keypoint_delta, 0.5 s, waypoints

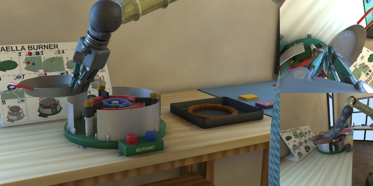R -175 242 1084, -38 87 32, -67 -50 55, 6. Base. Camera 406, 0 24 97, 100 0 0

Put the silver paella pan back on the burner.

R601501525522496527540501528 B500500500
